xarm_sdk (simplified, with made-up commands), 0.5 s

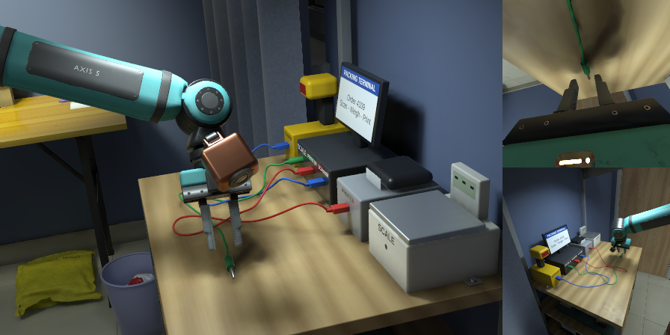R 656 -172 868, -4 -52 -85, 100 -9 0, 31. Camera 500 -1044 1338, 22 90 -37, 96 -27 -9
arm.set_servo_cartesian([655.8, -171.6, 867.5, 179.9, 31.6, 84.9])
arm.set_gripper_position(243)

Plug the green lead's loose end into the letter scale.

arm.set_servo_cartesian([658.0, -172.7, 857.8, 179.9, 31.6, 84.9])
